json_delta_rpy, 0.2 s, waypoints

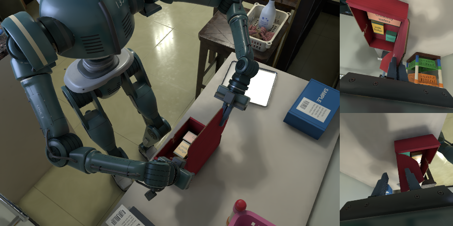R 528 -57 889, -7 52 -85, -97 -22 -6, 45. L 483 160 906, 16 -70 -69, 98 22 1, 3. Base. Camera 796 -312 1734, -46 36 -81, 66 75 -4

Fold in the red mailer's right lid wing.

{"right": {"position": {"x": -6.2, "y": 18.9, "z": -7.1}, "rotation": {"roll": 8.8, "pitch": 2.1, "yaw": 0.7}}, "left": {"position": {"x": 1.6, "y": -0.4, "z": 0.0}, "rotation": {"roll": 0.0, "pitch": 0.1, "yaw": 0.9}, "grip": 0.00}}
